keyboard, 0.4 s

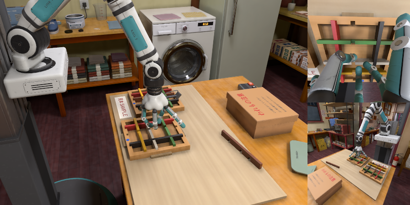R 0 628 876, 2 100 -1, -62 0 -78, 25, tips 0 -21 146, 112 -36 130, 12 16 147, -12 17 146, -113 -36 129. Base. Camera 710, -1 51 86, 100 1 0

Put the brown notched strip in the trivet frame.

> d73 w29 q41 x1
